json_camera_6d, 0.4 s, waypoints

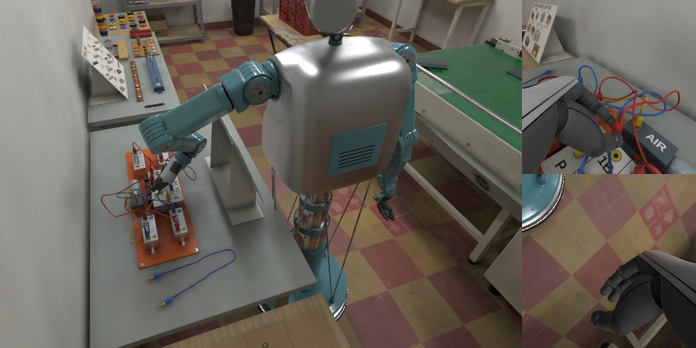R 601 204 1625, 44 89 6, -17 2 98, 25, tips 15 27 124, 21 67 125, 4 67 126. L -391 44 1277, -70 51 49, 3 -67 74, 2, tips 12 -34 124, 17 -57 126, 6 -45 63. Base. Camera 1795, 2 -75 -67
{"right": {"position": [0.601, 0.204, 1.625], "rotation": [-0.880, 0.446, -0.165, -0.174, 0.019, 0.985], "gripper": 0.025, "thumb": [0.015, 0.027, 0.124], "index": [0.021, 0.067, 0.125], "middle": [0.004, 0.067, 0.126]}, "left": {"position": [-0.391, 0.044, 1.277], "rotation": [-0.709, -0.538, -0.456, 0.030, -0.669, 0.743], "gripper": 0.002, "thumb": [0.012, -0.034, 0.124], "index": [0.017, -0.057, 0.126], "middle": [0.006, -0.045, 0.063]}, "base": [0.000, 0.000, 0.000]}

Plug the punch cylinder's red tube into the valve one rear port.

{"right": {"position": [0.601, 0.204, 1.625], "rotation": [-0.880, 0.446, -0.165, -0.174, 0.019, 0.984], "gripper": 0.025, "thumb": [0.015, 0.027, 0.124], "index": [0.021, 0.067, 0.125], "middle": [0.004, 0.067, 0.125]}, "left": {"position": [-0.391, 0.044, 1.277], "rotation": [-0.708, -0.538, -0.456, 0.030, -0.669, 0.743], "gripper": 0.000, "thumb": [0.015, -0.043, 0.122], "index": [0.018, -0.047, 0.123], "middle": [0.006, -0.045, 0.063]}, "base": [0.000, 0.000, 0.000]}
